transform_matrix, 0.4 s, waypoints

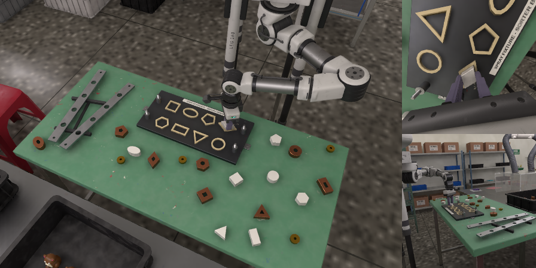R 512 -117 39, 0 0 -100, -94 -33 0, 29. Base. Camera 1272 -89 1023, -57 -10 -81, -18 98 0
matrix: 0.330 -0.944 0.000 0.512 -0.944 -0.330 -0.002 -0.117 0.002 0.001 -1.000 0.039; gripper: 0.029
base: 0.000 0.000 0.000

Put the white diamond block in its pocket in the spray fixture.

gripper: 0.040
